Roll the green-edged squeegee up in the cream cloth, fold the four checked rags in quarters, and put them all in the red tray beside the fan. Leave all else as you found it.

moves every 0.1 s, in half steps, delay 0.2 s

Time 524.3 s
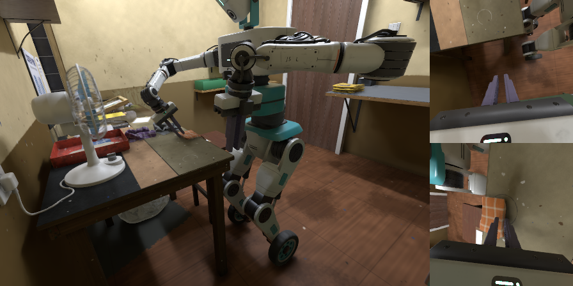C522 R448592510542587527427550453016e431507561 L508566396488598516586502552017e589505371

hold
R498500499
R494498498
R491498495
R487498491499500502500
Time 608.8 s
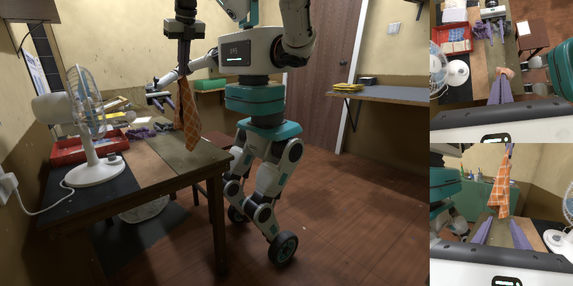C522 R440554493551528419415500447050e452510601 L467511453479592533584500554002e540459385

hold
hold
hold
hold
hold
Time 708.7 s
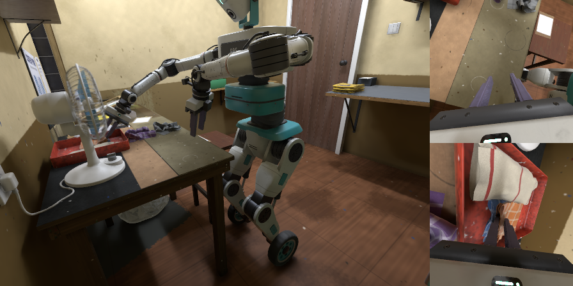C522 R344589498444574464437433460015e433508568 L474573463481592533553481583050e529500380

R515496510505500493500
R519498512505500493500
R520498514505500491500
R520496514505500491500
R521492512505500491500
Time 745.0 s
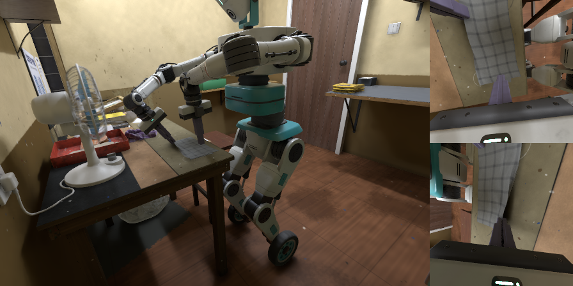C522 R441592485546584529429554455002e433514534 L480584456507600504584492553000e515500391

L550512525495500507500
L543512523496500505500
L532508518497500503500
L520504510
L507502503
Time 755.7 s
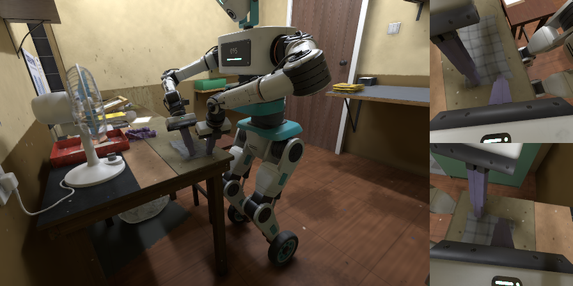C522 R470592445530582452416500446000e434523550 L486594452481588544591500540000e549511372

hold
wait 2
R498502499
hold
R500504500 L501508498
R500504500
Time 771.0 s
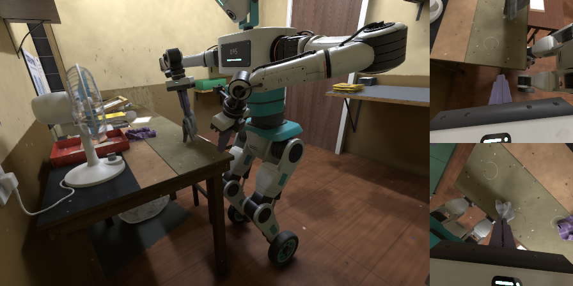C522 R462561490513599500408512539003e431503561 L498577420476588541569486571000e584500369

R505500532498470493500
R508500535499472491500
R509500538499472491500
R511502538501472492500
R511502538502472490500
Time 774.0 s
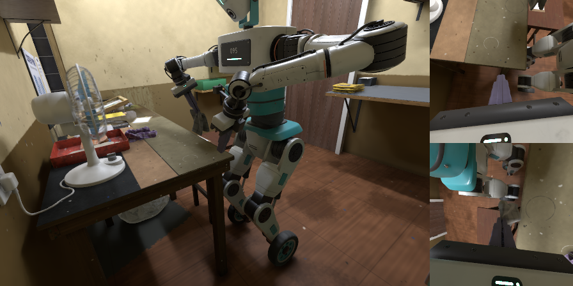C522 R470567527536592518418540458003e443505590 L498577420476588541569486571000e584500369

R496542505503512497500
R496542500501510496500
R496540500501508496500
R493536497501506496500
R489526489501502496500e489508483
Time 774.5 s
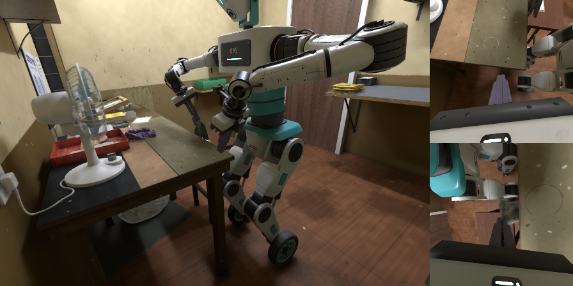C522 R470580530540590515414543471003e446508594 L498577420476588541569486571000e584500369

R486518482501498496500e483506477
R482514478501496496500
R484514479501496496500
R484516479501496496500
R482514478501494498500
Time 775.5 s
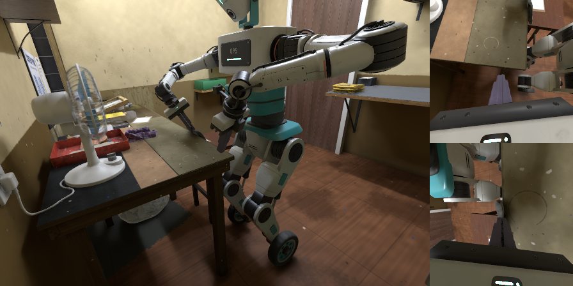C522 R462590520545587519419549468003e439514580 L498577420476588541569486571000e584500369

R476504478498486499500
R475502480498486499500
R474500479500486500500
R474502479500490500500
R474504477501496498500
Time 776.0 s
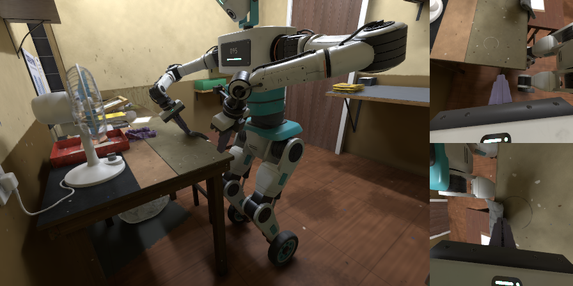C522 R455591514542587524424549457003e436516571 L498577420476588541569486571000e584500369

R472502477501498496500
R472502477504500495500
R474502477504500495500
R474502477503500497500
R472502477504500495500e494496459
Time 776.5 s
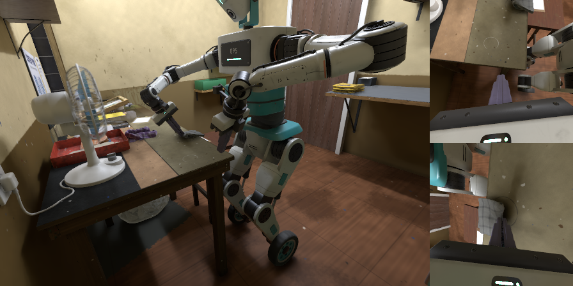C522 R448591508544586527428552455003e434518562 L498577420476588541569486571000e584500369

R474502477502500494500
R479502481501500496500
R487502489
R494500493
hold
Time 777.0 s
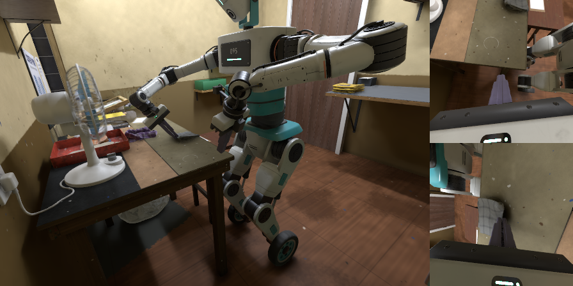C522 R441592502548582530430557456003e432518551 L498577420476588541569486571000e584500369

hold
hold
R499502502501500498513
hold
R500500500
hold
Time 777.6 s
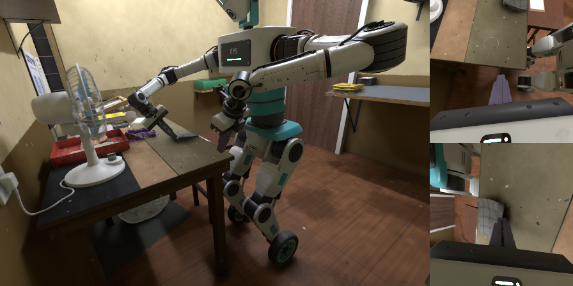C522 R440592502548582530430557456003e432518550 L498577420476588541569486571000e584500369

hold
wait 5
R498500499
R495500496
R489498494499500502500
R486496491
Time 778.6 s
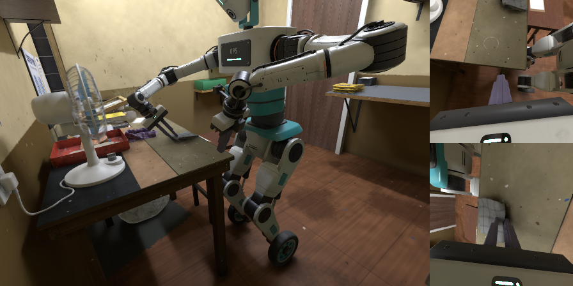C522 R440592501549582530431557456016e432519550 L498577420476588541569486571000e584500369

R483494489499500504500
R479492488498500506500
R477488487495500509500
R478482490491500514500
R478476492487500518500
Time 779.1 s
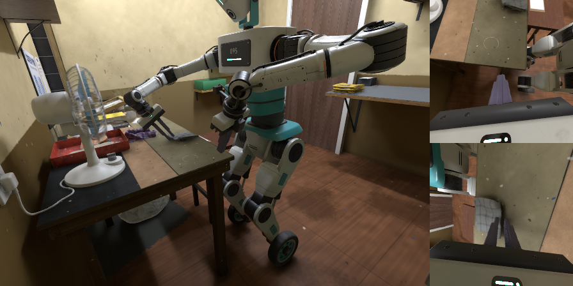C522 R435591498546584529429554455016e432518547 L498577420476588541569486571000e584500369

R476470491484500524500
R479472494484498524500
R485474501485494522500
R490478505485492522500
R492478505483490521500
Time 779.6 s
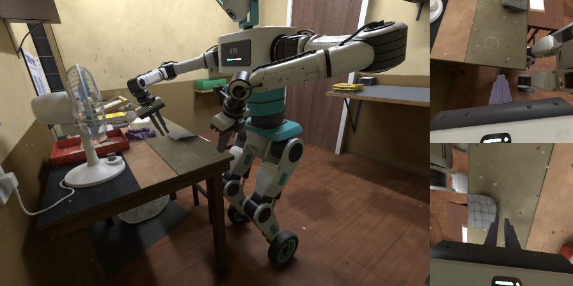C522 R429584496527595517421532449016e431512555 L498577420476588541569486571000e584500369

R491478507483490521500
R491478507483490521500
R492482505487492518500
R494486504491494514500e506484528
R497492503495496509500
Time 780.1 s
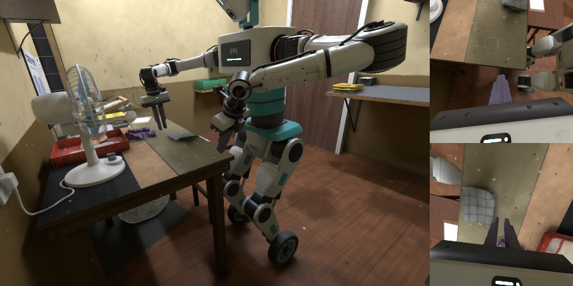C522 R427577498506600504422507438016e433508569 L498577420476588541569486571000e584500369

R499496502
hold
hold
R499502502495498502514 L495500509500502500540
R498504506488496508500 L489500517500504500540
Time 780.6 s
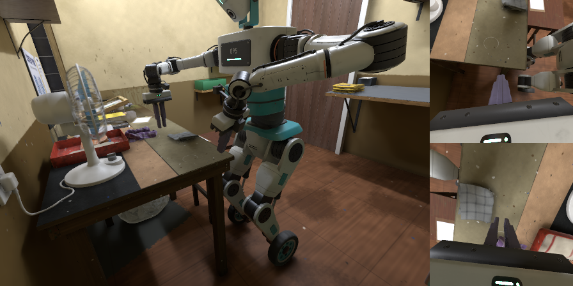C522 R426576499500600500423500436016e434506573 L498577420476588541569486571000e584500369

R496504509484494513500 L484500526497504501540
R498502510481492516500 L479500533497504501540
R498502512478490518500 L478500536499504502540
R498502512478490519500 L478500536499504502521
R498502512478492519500 L478500535497504503500
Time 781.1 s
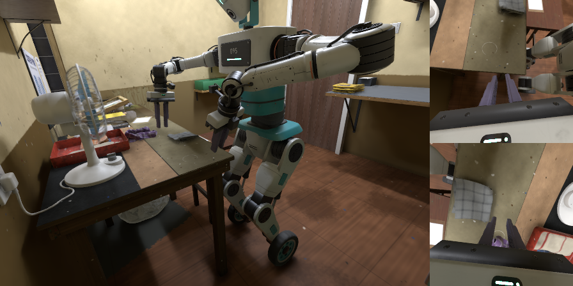C522 R426577501489599487427483433030e438506583 L494577426477588541571487569034e578500368

R498502510478492518500 L477500534497506503500
R498502510478492518500 L477500534
R498502512478492518500 L477500534499504502500
R500500513478492519500 L478500535499506502500e456498505
R498500512480490520500 L478500535497506503500e453494506
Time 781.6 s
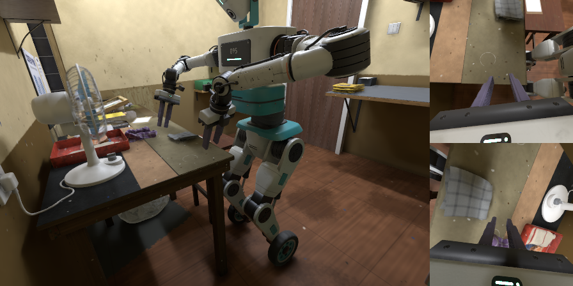C522 R425577504474590465438457434030e449504599 L488577436477589540574490566045e566501368

R498500512480490518500 L478500535497504503500
R498500512478492518500 L478500536499504502500
R500496511478492519500 L475500538499504502500
R500498511478492519500 L477504538499504502500
R500498511478492518500 L474504540497504501500
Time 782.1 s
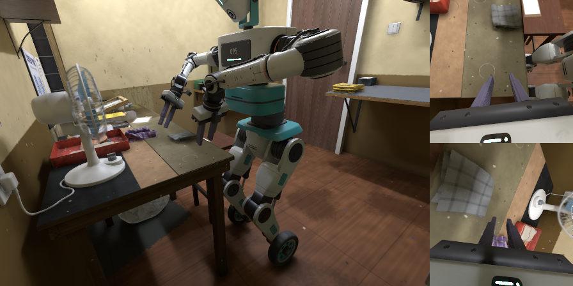C522 R425577507462575446454434441030e463500611 L482577446477589539578492562045e554501370

R500498513481492516500 L474504540
R511500517484494515500 L478504535499502502500
R522500521485498511500e537506520 L483504528499502502500
R526498523488502510500 L484502524499502502500
R529500524488504510500 L484502526499502502500
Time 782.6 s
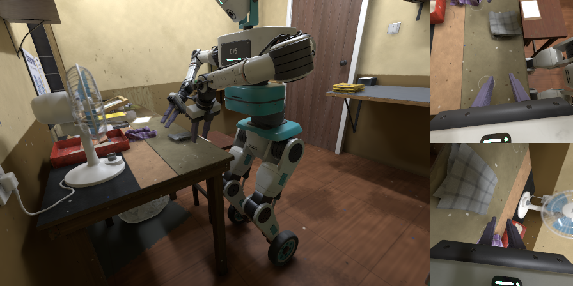C522 R427577511456558432468419451030e472495617 L476578456478589539580494560045e541503374

R536502529485506511500e529508513 L483504528499502502500e466496517
R539504532483506511500 L482504530499502502500
R546506537483506511500e547508516 L479504533499502502500e481500510
R554502539480508514500e500494500 L475504538497504501500
R567500538480508514500e431488474 L473504543
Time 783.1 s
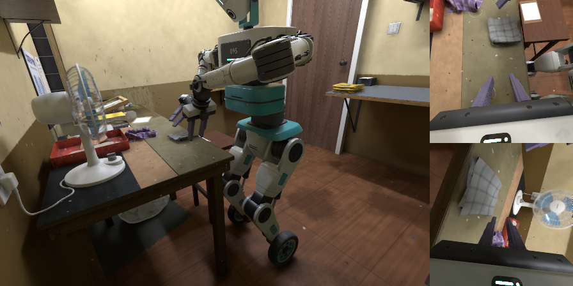C522 R436578519447544427475410465030e483497621 L471579463477589538581495559045e532503378

R577508533486508510500e402514459 L470506544497502501500
R577508529491512507500 L473504543499504504500
R579510530493514506500 L475504544
R577514529493514506500e442598450 L473506543499502502500
R574516526495514507500e475614454 L471508543497502501500
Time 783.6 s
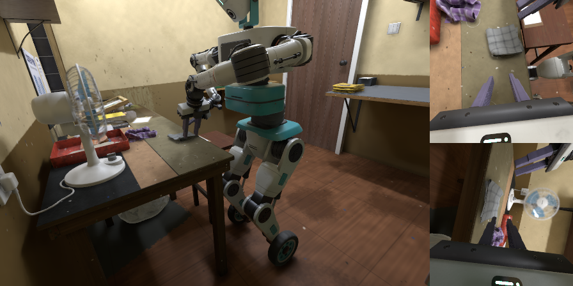C522 R455578529436528428481404480030e469500615 L464580475477590537583498556045e520505387

R563522513495516507500e500620460 L473510543
R542534490493520508500e520624458 L475512544499502502500
R525544473495522509500e538614461 L473512543
R516544470495522507500e548592469 L473512543
R506536472497518503500e543562482 L475514544
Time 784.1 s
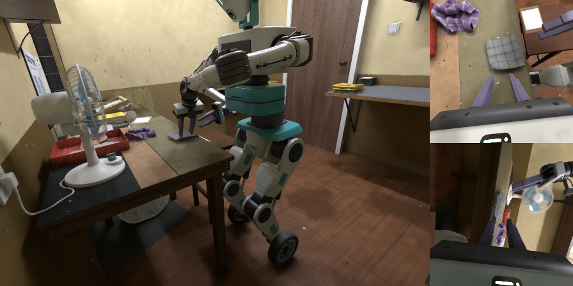C522 R471585531424518438486402489030e464530603 L456583487477590537584499554045e510507398

R492522476e527526497 L475514544500502500500
R480512480500504500500e512502507 L474512541
R475508480e508496507 L473512543
R479508481501502498500e505498504 L477510538499500502500
R484506485 L483508528
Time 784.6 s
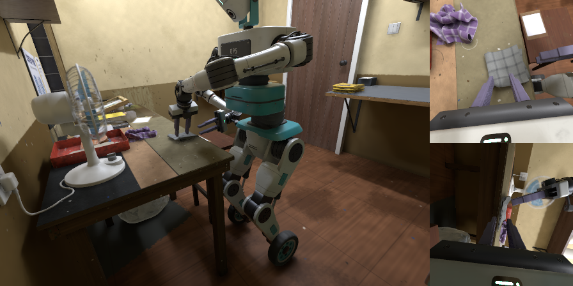C522 R469592525417515447487401492030e473544599 L449587499478590537584499554045e503510410

R491502490 L489506517
hold
hold
hold
hold
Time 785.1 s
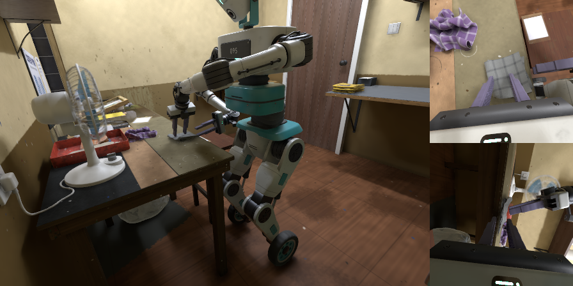C522 R466593522416516447487401492030e473544599 L446589505477590536584500554045e500512418

R498500499 L493504506
R496500499 L486508514
R494500498 L485510518
R494500498 L486510514499500502500
R497500497 L492506510
hold
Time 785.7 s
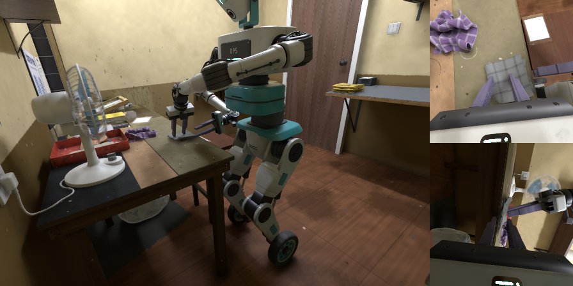C522 R466593522417516447487401492030e473544599 L444590507477590537584499554045e499513421

L500500500
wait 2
L500502500
L500504500
L500506500
L500506500
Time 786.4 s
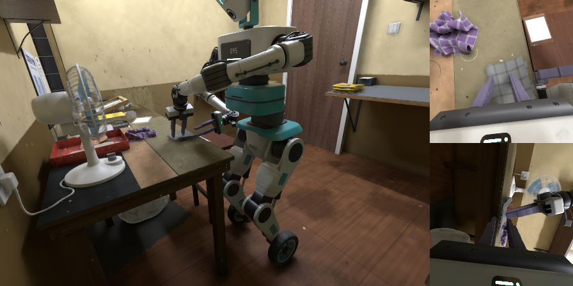C522 R465593521417516447487401492030e473544599 L443591509477590536585500553045e499514422

hold
hold
L503500503
L509502505
L514504508
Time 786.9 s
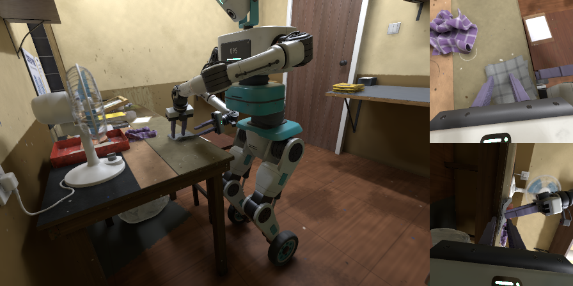C522 R465593521417516447487401492030e473544599 L443592509477590536585500553045e499515423

L515504510
L517504511
L520504514
L519506512
L519506512
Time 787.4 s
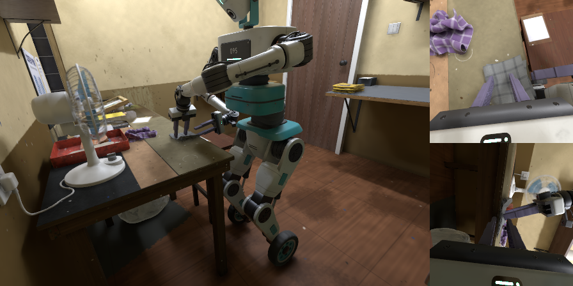C522 R465593521417516447487401492030e473544599 L446593511477590536585500553045e499515423

L519506512
L521506512
L519506512
L514506508
L509506504
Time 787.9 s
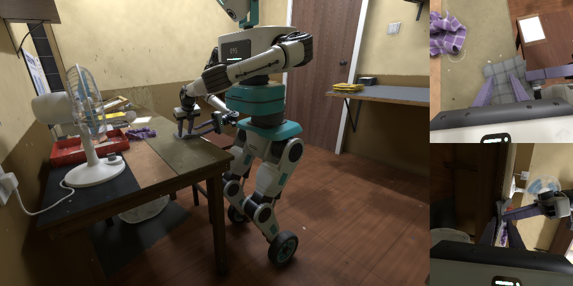C522 R465593521417516447487401492030e473544599 L451593514476590537584501554045e499516423

L504506501
hold
hold
R500500500500500500495
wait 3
R499500502500500500495
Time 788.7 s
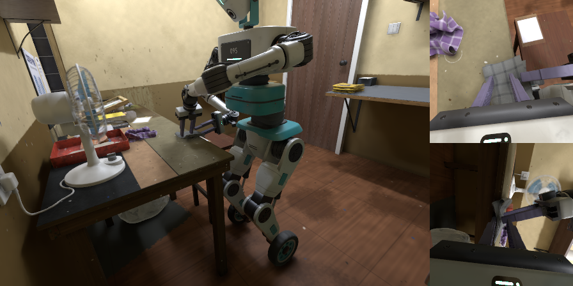C522 R465593521417516447487401492030e473544599 L453593515476590537585501553045e499516424

hold
R500500500500500500495
hold
R498500499500500500495
hold
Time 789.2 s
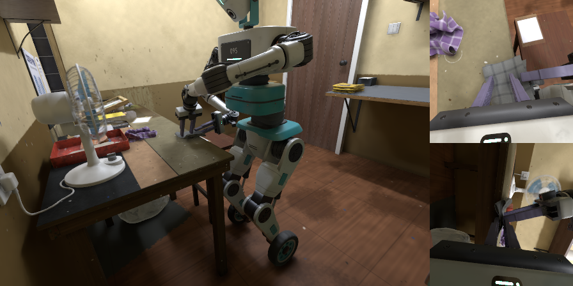C522 R465593521417516447487401492015e473544599 L453593515476590537585501553045e499516424

R500500500500500500497
R500500500
R498498499499500502497
hold
hold
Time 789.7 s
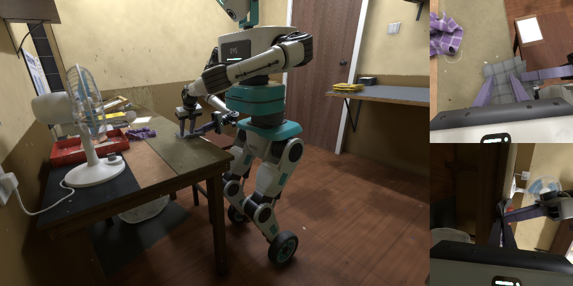C522 R465593521417516447486401491006e473544599 L453593516477590537585500553045e499516424

R500498500
hold
R500500500500500500505
hold
R500500500
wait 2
R502500501
